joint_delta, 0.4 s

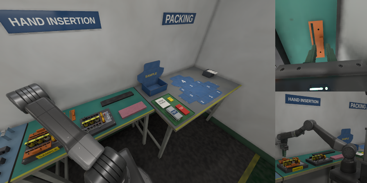R joints -28 70 36 0 74 -62, 729 278 52, 0 0 -100, 100 -1 0, 25. Torso joints 447. Base. Camera -94 -43 701, 67 -41 -62, -52 -85 0

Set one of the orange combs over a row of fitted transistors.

R500509495500497505500 B500500500
